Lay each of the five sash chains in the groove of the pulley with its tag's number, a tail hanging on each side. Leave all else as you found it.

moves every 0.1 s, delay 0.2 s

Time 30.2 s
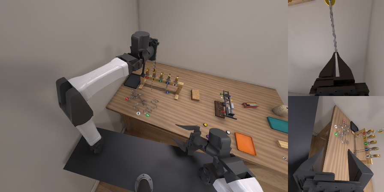C553 R540637290442554561525441577075 L516580391548512587413497549006

hold
hold
hold
hold
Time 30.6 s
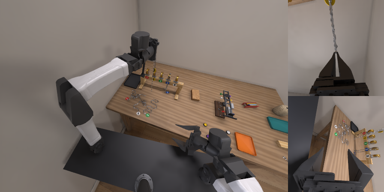C553 R540637290442554561525441577075 L516580391548512587413497549006

hold
hold
hold
hold
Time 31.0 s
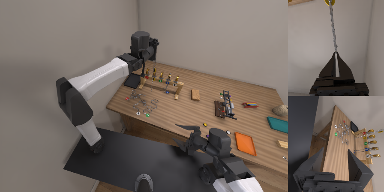C553 R540637290442554561525441577075 L516580391548512587413497549006

hold
L500495502
L501497507
L503498515
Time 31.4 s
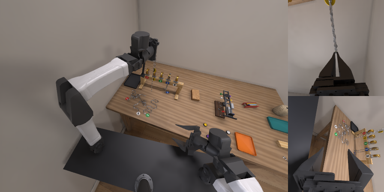C553 R540637290442554561525441577075 L516580391548512587413497549006

L507500525
L511501533503500499500
L513503537
L515505539503501499500
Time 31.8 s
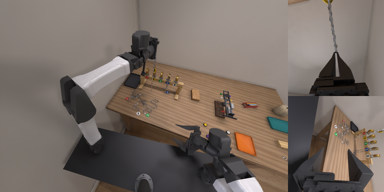C553 R540637290442554561525441577075 L517580397548511587413497549006

L515508539502501499500
L515515537
L511532528497500502500
L506548518493500504500
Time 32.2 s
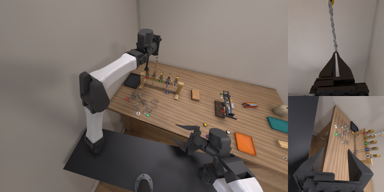C553 R540637290442554561525441577075 L522582410549509587413497549006

L505556511491500505500
L505556510492501504500
L506553512494501503500
L506547514495500502500
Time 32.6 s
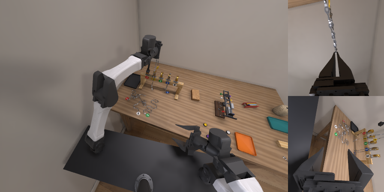C553 R540637290442554561525441577075 L525597418548517586413497549006

L506541515496500502500
L506537516
L505529513498500500500
L504521510499500500500
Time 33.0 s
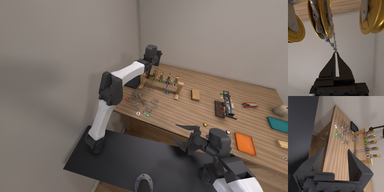C553 R540637290442554561525441577075 L527618423547526584413497549006

L503511506
L502505503
hold
hold
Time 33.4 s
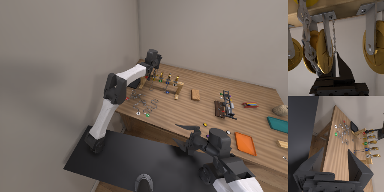C553 R540637290442554561525441577075 L528625426546528584413497549006

hold
hold
hold
hold
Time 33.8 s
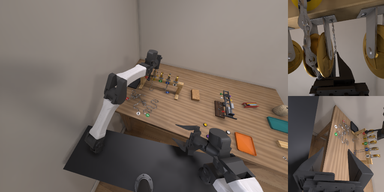C553 R540637290442554561525441577075 L528625426546528584413497549006

hold
hold
hold
hold
